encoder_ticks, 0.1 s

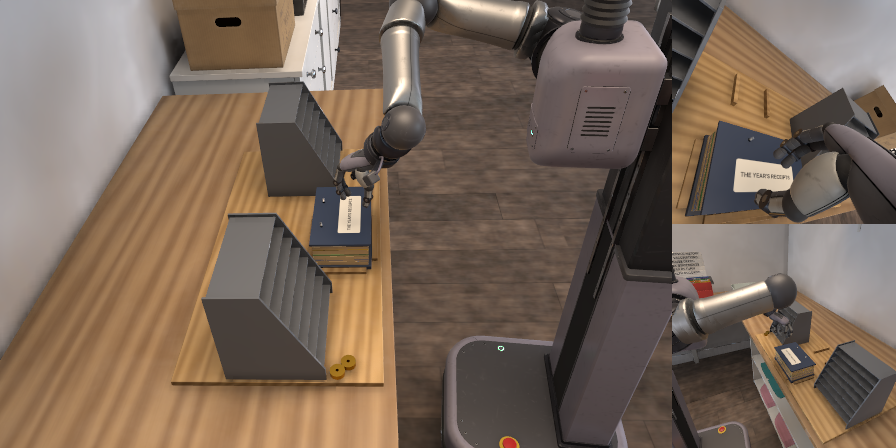R joints 106 6 70 107 72 93 -48, 433 71 929, 0 0 -100, 85 -53 0, 34, tips 12 16 104, 20 63 105, 5 63 105, -8 34 56. Torso joints 767. Base. Camera 303 902 1561, 16 -76 -64, -99 -15 -6
3253,2119,2844,3265,2868,3106,1507,34,12,16,104,20,63,105,5,63,105,-8,34,56,767,0,0,2048

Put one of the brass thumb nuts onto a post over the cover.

3252,2118,2845,3264,2869,3106,1507,34,12,16,104,20,63,105,5,63,105,-8,34,56,767,0,1,2048
